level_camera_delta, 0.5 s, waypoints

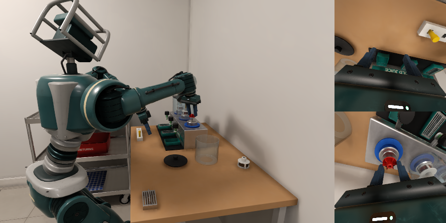R 156 307 1136, 17 97 18, -71 0 70, 36. L -111 403 1104, 33 94 6, -18 0 98, 76. Base. Camera 504, 0 25 97, 100 0 0

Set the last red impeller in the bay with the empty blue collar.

R502514501500500500489 B500500500
